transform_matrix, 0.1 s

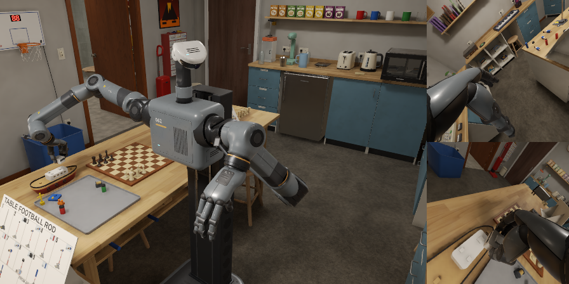R 267 -696 151, 1 -1 -100, -93 -37 0, 34, tips 17 22 123, 26 72 124, 6 72 124, -13 42 57. L 418 439 404, 0 0 -100, -100 0 0, 96, tips 17 13 122, 29 -106 123, 6 -107 125, -18 -107 121. Base. Camera 938 838 914, -72 -56 -42, -62 79 0
right matrix: 0.371 -0.929 0.006 0.267 -0.929 -0.371 -0.009 -0.696 0.011 -0.002 -1.000 0.151; gripper: 0.034; thumb: 0.017 0.022 0.123; index: 0.026 0.072 0.124; middle: 0.006 0.072 0.124; ring: -0.013 0.042 0.057
left matrix: 0.000 -1.000 0.000 0.418 -1.000 0.000 -0.001 0.439 0.001 0.000 -1.000 0.404; gripper: 0.096; thumb: 0.017 0.013 0.122; index: 0.029 -0.106 0.123; middle: 0.006 -0.107 0.125; ring: -0.018 -0.107 0.121
base: 0.000 0.000 0.000

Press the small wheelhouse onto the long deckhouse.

right matrix: 0.166 -0.986 0.001 0.261 -0.986 -0.166 -0.014 -0.718 0.014 0.002 -1.000 0.136; gripper: 0.019; thumb: 0.019 0.049 0.115; index: 0.025 0.060 0.121; middle: 0.006 0.058 0.119; ring: -0.013 0.041 0.058
left matrix: 0.000 -1.000 0.000 0.418 -1.000 0.000 0.000 0.439 0.000 0.000 -1.000 0.404
base: 0.000 0.000 0.001
